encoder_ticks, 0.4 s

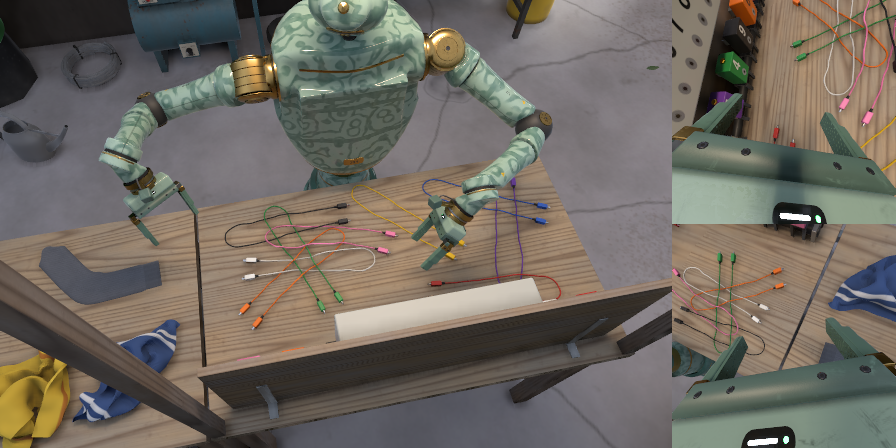R joints -28 60 60 117 130 -113 7, 340 -491 264, 42 30 -86, 58 -82 0, 110. L joints 59 49 -60 113 96 -64 -35, 488 105 188, 27 -66 -70, -89 10 -44, 110. Torso joints 346. Base. Camera 1003 -201 1320, -49 8 -87, 19 98 -1
1725,2736,2735,3374,3533,760,2128,110,2717,2608,1371,3331,3140,1318,1648,110,346,0,0,2048

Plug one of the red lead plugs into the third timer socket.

1725,2736,2734,3374,3531,761,2128,110,2662,2638,1392,3341,3310,1142,1761,110,346,0,0,2048
